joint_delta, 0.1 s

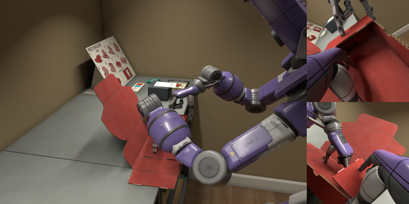R joints 68 29 -32 117 49 -71 22, 527 -22 882, 7 37 -93, 82 50 26, 57, tips 16 -2 125, 15 96 126, 6 44 64, -10 42 57. L joints 77 27 -30 88 68 -86 -39, 565 106 814, 1 0 -100, -32 95 -1, 69, tips 15 11 122, 15 -102 125, 6 -44 75, -10 -41 66. Torso joints 328. Base. Camera 152 1011 1385, 40 -84 -37, -90 -43 0

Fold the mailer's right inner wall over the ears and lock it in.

R504496493490501492499482t499511501i501489502m500500499r500501499 L506508511515510486517492t504498500i502511502m500500500r500500500 B500500500
